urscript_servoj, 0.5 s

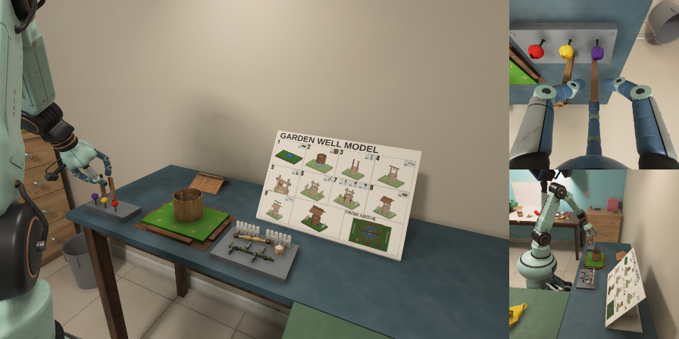R joints -50 15 118 -60 36 39, 373 309 105, 49 -3 -87, 48 84 24, 32, tips 0 -24 147, 21 12 147, -21 12 147. Torso joints 184. Base. Camera -148 -398 454, 87 31 -37, 35 -94 4
servoj([-0.8705, 0.2577, 2.0551, -1.0388, 0.6312, 0.6855])
rq_move(197)
set_thumb([0.000, -0.024, 0.147])
set_index([0.021, 0.012, 0.147])
set_middle([-0.021, 0.012, 0.147])
set_torso([0.184])
set_base([0.000, 0.000, 0.0000])

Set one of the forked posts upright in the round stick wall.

servoj([-0.8647, 0.2872, 2.0656, -1.0890, 0.6069, 0.7430])
rq_move(199)
set_thumb([0.000, -0.021, 0.147])
set_index([0.019, 0.011, 0.147])
set_middle([-0.021, 0.012, 0.146])
set_base([0.000, 0.000, -0.0001])
